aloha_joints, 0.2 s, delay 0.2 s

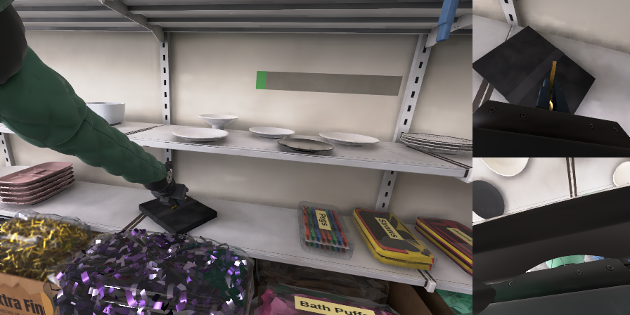R joints 91 28 -83 114 93 -96 87, 640 33 621, 0 0 -100, 0 -100 0, 110. L joints 37 61 -69 62 85 -11 -6, 810 730 86, 69 -2 -73, -2 -100 0, 7. Torso joints 455. Camera 103 403 484, 95 15 -27, 17 -98 5
[0.640, 1.057, -1.208, 1.086, 1.479, -0.194, -0.100, 0.06, 1.580, 0.488, -1.447, 1.996, 1.624, -1.682, 1.511, 1.00, 0.455]

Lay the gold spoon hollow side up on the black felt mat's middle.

[0.617, 0.899, -1.053, 0.819, 1.749, -0.218, -0.483, 0.00, 1.580, 0.489, -1.447, 1.997, 1.624, -1.682, 1.512, 1.00, 0.455]
